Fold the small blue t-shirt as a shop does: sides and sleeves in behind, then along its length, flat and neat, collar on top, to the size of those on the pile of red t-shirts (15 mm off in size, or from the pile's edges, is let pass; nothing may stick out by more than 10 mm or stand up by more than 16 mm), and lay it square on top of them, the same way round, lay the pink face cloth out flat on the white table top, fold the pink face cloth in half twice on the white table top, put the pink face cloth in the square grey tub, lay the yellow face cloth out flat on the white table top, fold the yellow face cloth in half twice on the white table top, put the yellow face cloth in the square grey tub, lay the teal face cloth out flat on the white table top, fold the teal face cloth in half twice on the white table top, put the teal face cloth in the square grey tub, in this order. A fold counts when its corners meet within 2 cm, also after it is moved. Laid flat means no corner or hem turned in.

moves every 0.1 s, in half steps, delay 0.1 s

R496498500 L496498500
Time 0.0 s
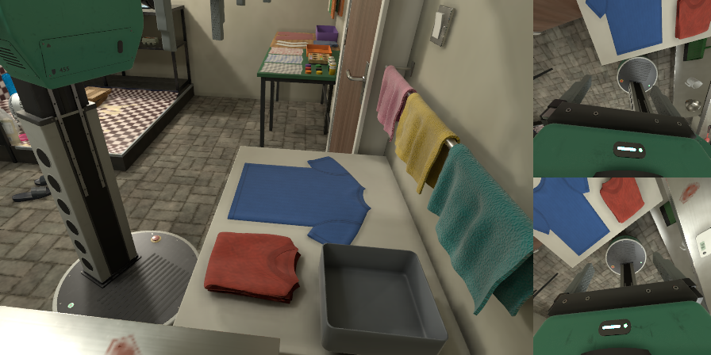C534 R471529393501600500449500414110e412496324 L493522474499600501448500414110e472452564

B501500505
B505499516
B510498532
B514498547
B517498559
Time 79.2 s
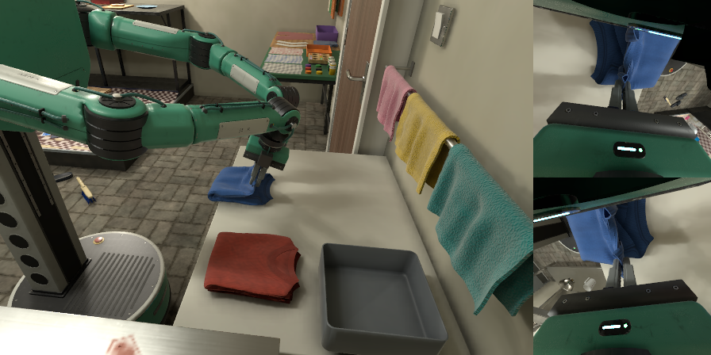C534 R496629432470595503595530490006e435562378 L497630458470595503405470510004e450560524

R502526500500500506500 L502526500500500506500
R500524500500500506500 L502524500500500506500
R498522500500500506500 L500522500500500506500
R498518498500500504500 L498518500502500506500
R498516498500500504500 L496514500
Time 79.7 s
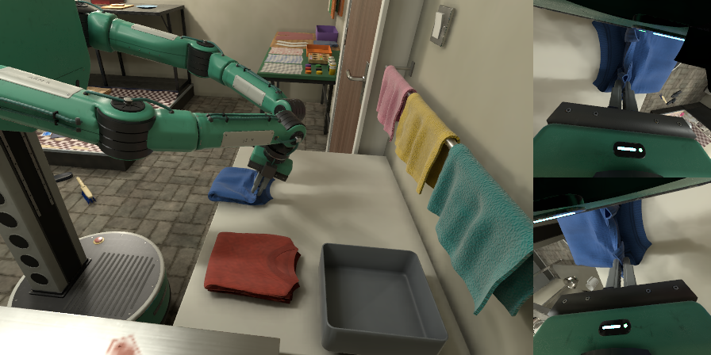C534 R497636432464593504593536490006e436566385 L498637458464593504407464510004e449564516

L498506500500500502500
L498502502
hold
hold
hold
hold
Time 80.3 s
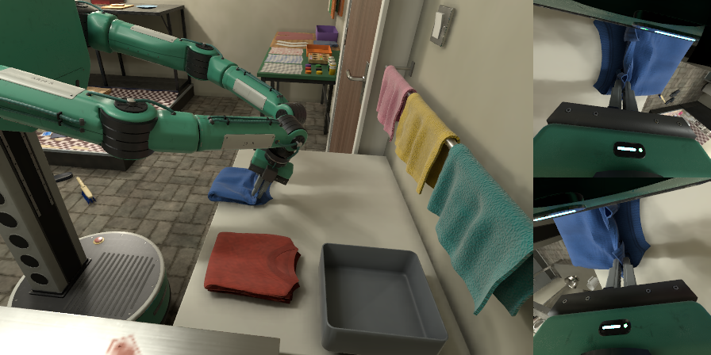C534 R497637432463593504592537490006e435568388 L498639458463593504408462510004e449566514

R498500500500500496500 L500498500500500496500
R502500500500500492506 L502498500500500492510
R504500498499500488500 L504500500499500488508
R506500498499500486510 L506500500499500486510
R508502498497500484500 L508500500497500484500
R510502500497500482510 L510502500497500482519
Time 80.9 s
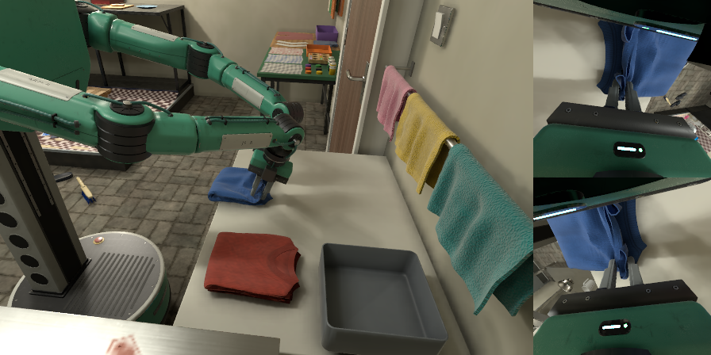C534 R498638431470595503595530490022e435567384 L500639457470595504405470510013e449565517

R512502499499500482500 L512504499497500482500
R512502497499500482504e499494486 L514502497499500480504e502492510
R516504497499500480500e499492488 L516502499499500480500
R518502499499500480500 L518502499497500482500
R520502497499500482500 L520502499497500484500
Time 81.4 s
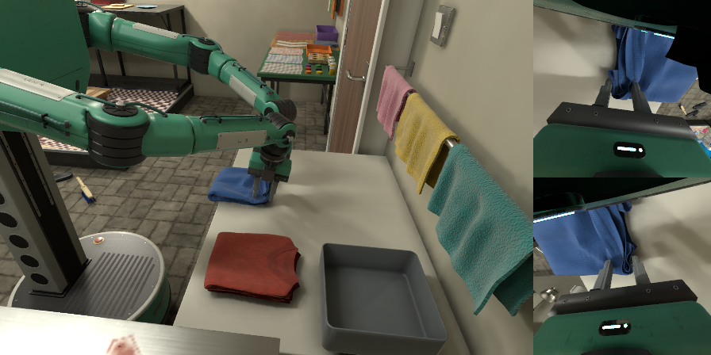C534 R502639431486599501598514490036e434566378 L504640457486599502402486511036e450563523

R520500497497500484500 L520502499499500484500
R522500499497500488500 L520502497499500486500
R522500499500500490500 L522500497498500490500
R522500499500500490500 L522500499498500490500
R520498497500500490500 L520498499500500490500
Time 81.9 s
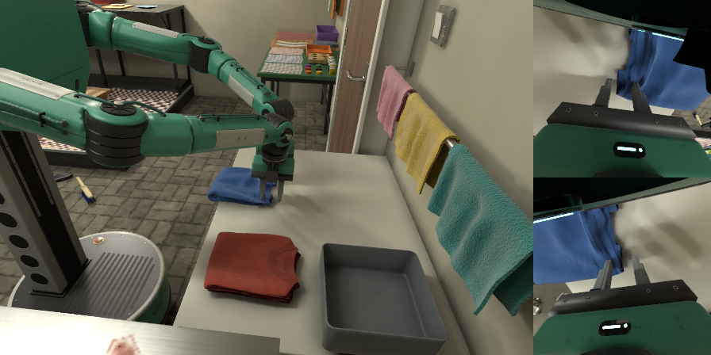C534 R508640430498600500599502490036e434565377 L509641456498600500401498511036e450563524

R518492497500500490500 L518494499500500490500
R516486497500500490500 L516484497500500490500
R508468498498500490500 L508466500500500490500
R498452500500500490500 L498450500500500490500
R482442503500500490500 L482442503498500490500e505468532
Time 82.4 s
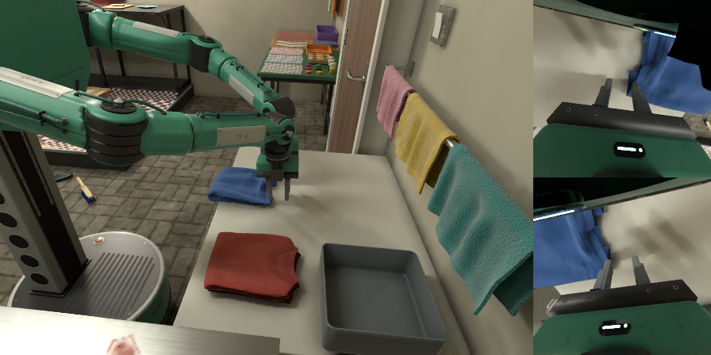C534 R513639430507600499599493490036e435564377 L514640456506600500401506511036e450561524

R468440503500500490500e496466458 L466442502498500490500e502464542
R454442504500500490500 L454442504500500490500
R448450504500500492500 L448450504500500492500
R462470504500500496500 L462472504500500496500
hold
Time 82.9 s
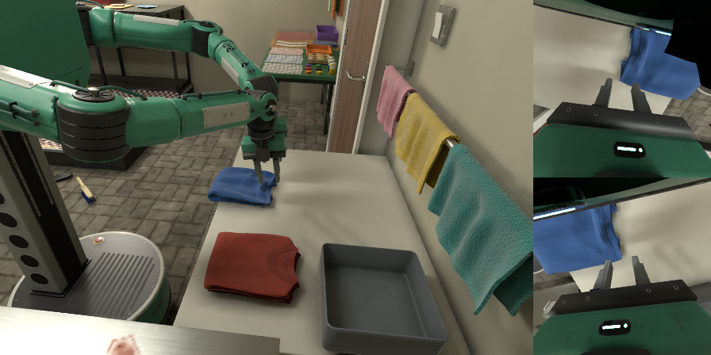C534 R505623431517599498598483490036e432555364 L506624457517599498402517511036e450552537

L498500502
hold
R496498500500500500510 L498498500500500500510
R492500498500500504500 L494500502500500504500
R488504497500500510522 L492504506500500510517
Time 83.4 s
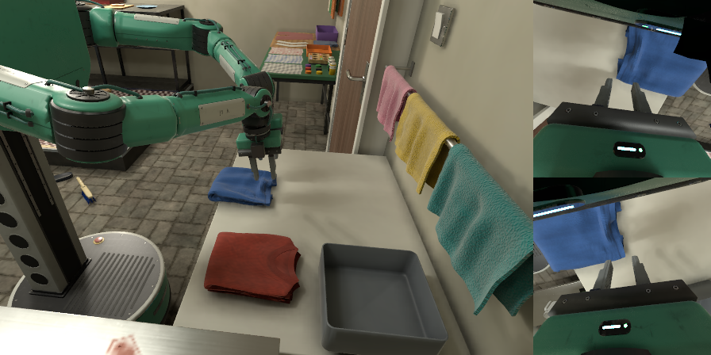C534 R503622431517599498598483490039e432555363 L505623457517599498402517510044e450552538

R486510497501500516500 L490510510501500514500
R484514497501500518519 L490512510503500518519
R482518495503500520500 L488516511503500520500
R484520495503500522520 L488518511501500522520
R486524495503500524500 L490524510501500524500
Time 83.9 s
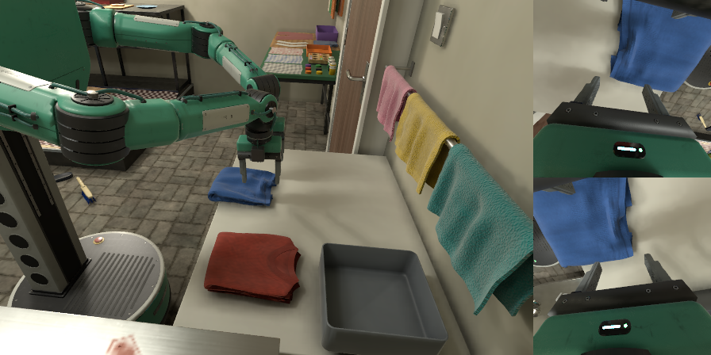C534 R500625430503600500599497490080e432557365 L503626459503600500401503511080e450554536

R486526499503500524505 L492526510503500524505
R490528496501500520500 L492528506503500520500
R492530498501500516500 L492528504503500516500
R494530498501500512500 L494528502501500512500
R496528500500500510500 L496526502500500510500
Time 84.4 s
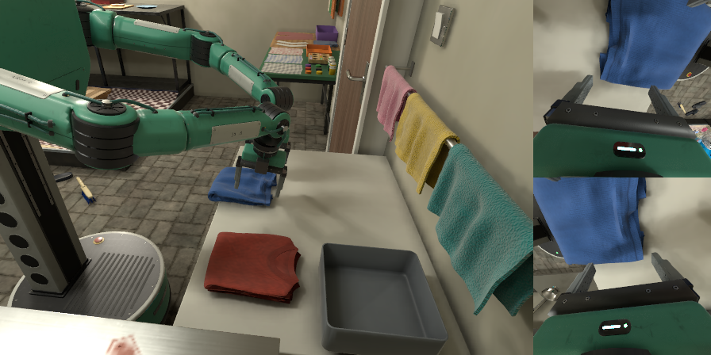C534 R497633429484599502598517490105e433563371 L501634461484599502402484511105e450560530

R496526498500500508500 L496526500500500508500e499514470
R496520500 L496520500500500506500
R494510498500500502500 L494510502
R490502500 L490502500
R488498503 L488498501
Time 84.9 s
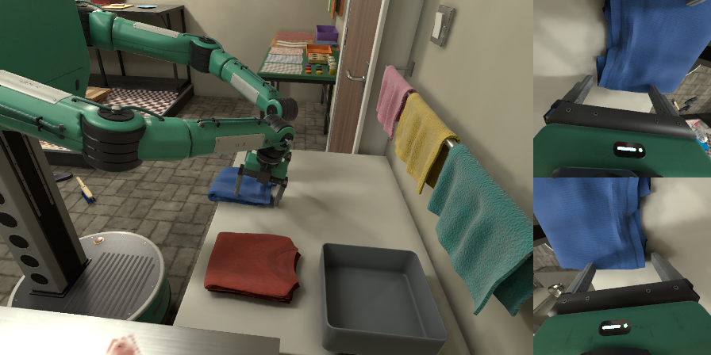C534 R497639429477597502597523490105e434567375 L500640462477597502403477510105e450563526

R488498501e500498498 L488498501
R488498501e502496500 L488498503
R488496501 L490498502
R490496502 L490498502
R490498500 L488498501
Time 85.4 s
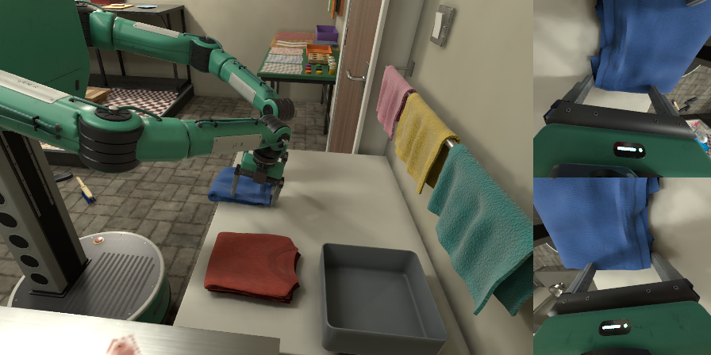C534 R494639429477597502597523490105e433566373 L498640462477597502403477510105e449563528

R488498501 L488498501
R488498501 L488498501
R488498501 L488498501
R490498500 L490498502
R492498500
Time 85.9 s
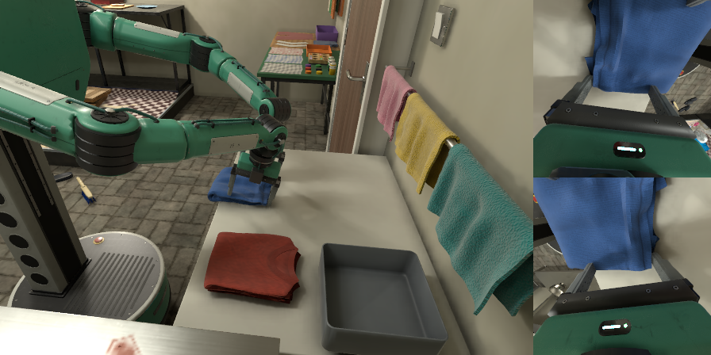C534 R492639429477597502597523490105e433566371 L495640462477597502403477510105e449564530

L496498500
hold
hold
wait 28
R502484500500500496500 L500492500
R506468500500500494500 L500486500500500498500
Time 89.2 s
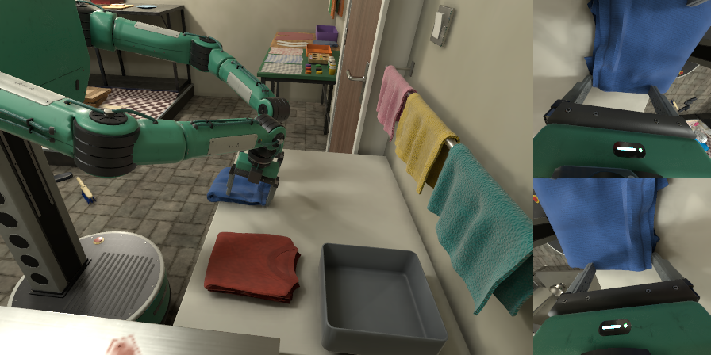C534 R491639429477597502597523490105e433566371 L495640462477597502403477510105e449564531

R508458500500500492500 L502482500500500496500
R506460498500500490500 L502482500500500496500
R500466500499500484500 L504480500500500496500
R492470502497500480494 L502478500500500494500
R480472505497500476500e492476464 L502476500500500494500
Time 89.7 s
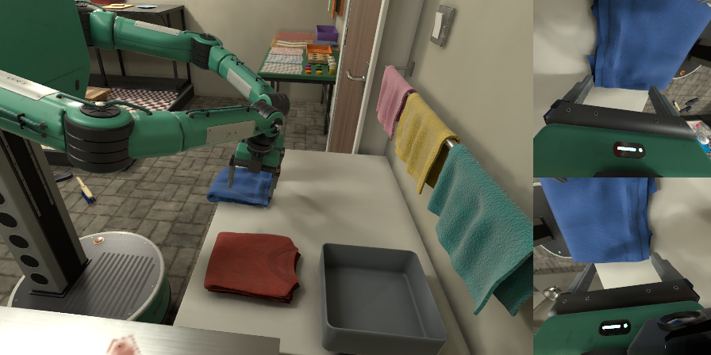C534 R493631429486599502598514490105e432562366 L496636462480598502403480510105e449562532

R470472509497500472500 L500478502500500494496
R459472514497500470500 L498480504500500494500
R447474518497500470492 L498480504500500494494e500484508
R439476521499500468500 L498480508500500494500
R437480523499500468495 L497480514500500494494
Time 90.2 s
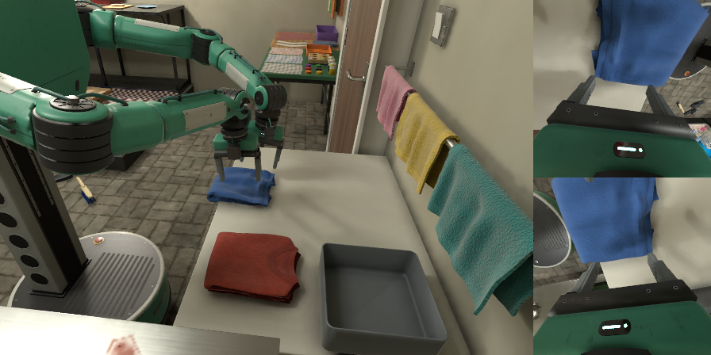C534 R484624432511599498599488490091e429555355 L497631463485599502402485510095e450558535

R435486523497500468500 L495484520500500494500
R439488525496500466500 L495484524500500494494
R445496525494500466500 L493484528498500496500
R451500524494500466495 L491484528498500496494
R451506526496500466500 L491486528500500494500
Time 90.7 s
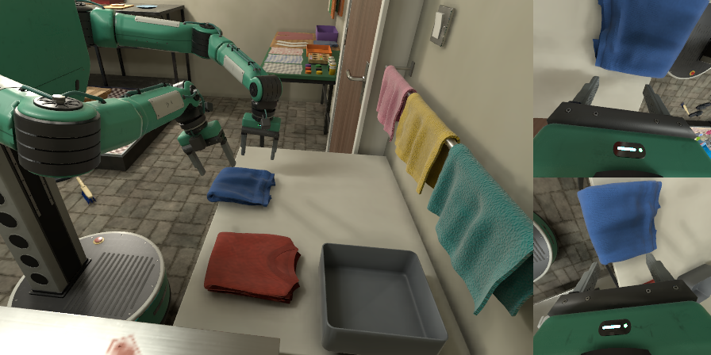C534 R469621438541591495590458490086e427554351 L496627468490600501401490511083e449555543

R451512528498500466500e511522532 L491486528500500494495
R455518528497500468500 L491486528500500494500
R459522528497500468500 L491486524500500494490
R465526526497500470500 L491488522
R473528521497500472500 L491488518500500496491
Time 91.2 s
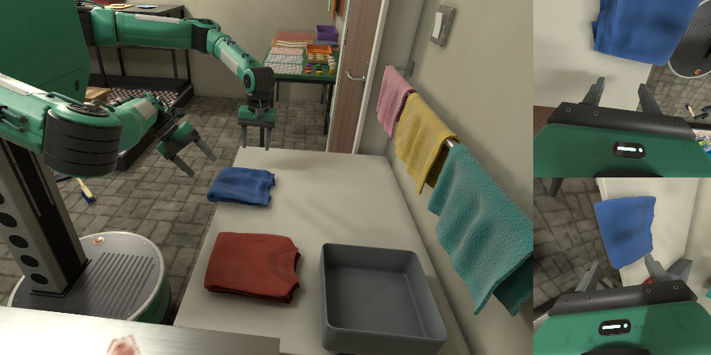C534 R457625445567574493574433492081e430561360 L494624475496600500401496511062e447553552

R481528515497500474500 L491490516
R486528511497500474495 L491490516500500498493
R494530508497500476500 L489492515500500498500e497490512
R496534506497500480500 L488492511500500498494
R498534504497500482500e499524524 L490494510500500498500
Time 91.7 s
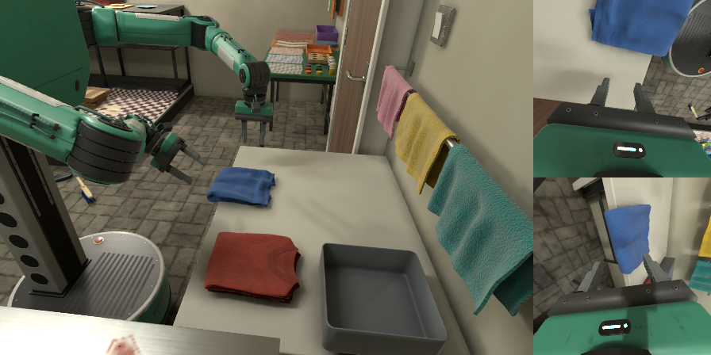C534 R453633450582556491556417494076e431571371 L492621480498600500401498511046e445551558

R498532500499500486500e497522520 L492494508500500498500
R498518500500500492500
hold
hold
hold
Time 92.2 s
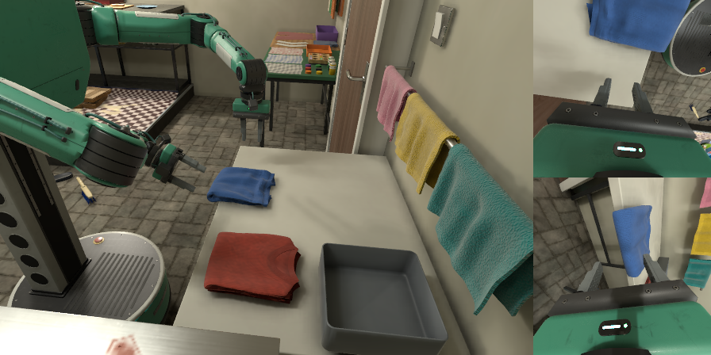C534 R453639450588547490547412495076e431576375 L491621482500600500401500511040e444550560

hold
hold
L496498498
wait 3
R506500500 L502498496500500500506
R514500499 L504498492500500500515
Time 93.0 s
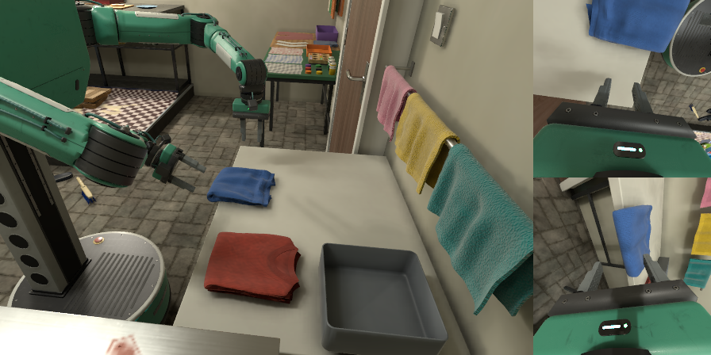C534 R453639450588547490547412495076e431576375 L491621481499600500401499511040e444550560

R520500499500500498500 L505498488
R522502499500500498496 L505498486500500500512
R524502499 L507496484
R528502497 L507496484500500498512
R530504497500500498500 L507498484
